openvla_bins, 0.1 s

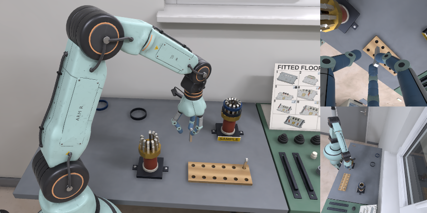R 108 81 1014, 0 78 62, 99 -11 13, 25, tips 0 -34 146, 13 5 149, -12 6 150. Base. Camera 1755, -1 -79 -62

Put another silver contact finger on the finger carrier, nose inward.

110 120 124 128 122 123 18 128 128 128 128 128 128 128 128 128 128 128 128
